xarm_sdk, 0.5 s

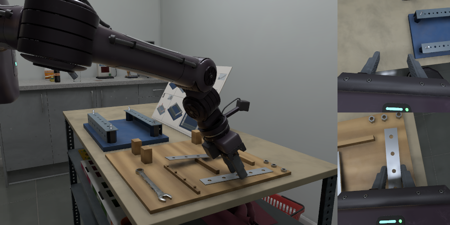R 609 -405 25, 50 -5 -87, -10 -99 0, 29. L 358 432 218, 56 -11 -82, -20 -98 0, 60. Base. Camera 162 -903 309, 45 87 -20, 89 -46 -1
right.set_servo_cartesian([608.7, -404.5, 24.9, 179.9, -30.1, -6.0])
right.set_gripper_position(228)
left.set_servo_cartesian([357.5, 431.8, 217.9, -179.9, -34.9, -11.4])
left.set_gripper_position(466)
base.move(0.0, 0.0, 0.0)

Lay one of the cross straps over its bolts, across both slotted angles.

right.set_servo_cartesian([607.5, -400.9, 55.2, 179.9, -30.1, -5.9])
right.set_gripper_position(190)
left.set_servo_cartesian([357.6, 431.8, 217.9, -179.9, -34.9, -11.4])
base.move(0.0, -0.2, 0.0)
